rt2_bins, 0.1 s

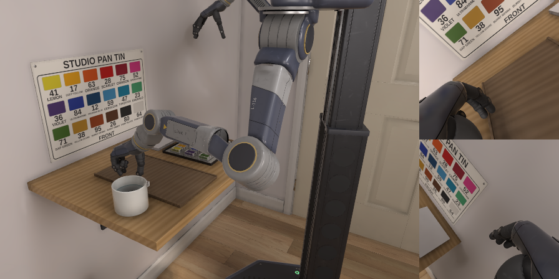R 366 -383 409, 0 0 -100, 100 0 0, 96, tips 15 -12 123, 21 106 124, 4 106 125, -13 107 122, -28 104 102. L 511 173 41, 11 -3 -99, -95 29 -12, 44, tips 15 -17 124, 23 -76 125, 7 -76 125, -10 -40 66, -22 -40 59. Base. Camera 117 965 495, 17 -91 -37, -98 -18 0

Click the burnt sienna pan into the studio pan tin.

0 128 128 128 128 128 128 0 128 128 128 128 128 128 128 128 128 128 128 128 128 128 128 120 130 131 129 133 128 137 128 128 128 128 128 128 128 128 128 128 128 128 128 128 128 128 128 128
